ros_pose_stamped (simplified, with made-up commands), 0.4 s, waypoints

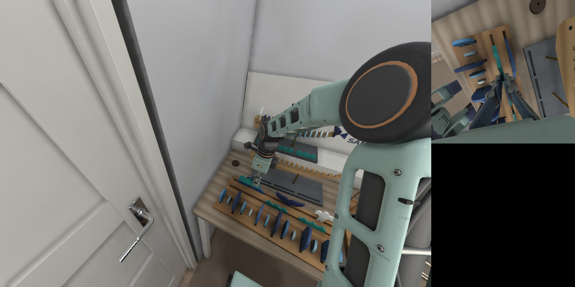R 446 188 128, 1 0 -100, 100 -9 1, 7. Base. Camera -5 173 698, 69 34 -64, 44 -90 0
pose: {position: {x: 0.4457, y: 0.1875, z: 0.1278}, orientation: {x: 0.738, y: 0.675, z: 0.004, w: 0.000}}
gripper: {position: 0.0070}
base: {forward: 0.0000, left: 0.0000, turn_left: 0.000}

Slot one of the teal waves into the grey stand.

pose: {position: {x: 0.5024, y: 0.1607, z: 0.1410}, orientation: {x: 0.738, y: 0.675, z: -0.001, w: -0.002}}
gripper: {position: 0.0005}
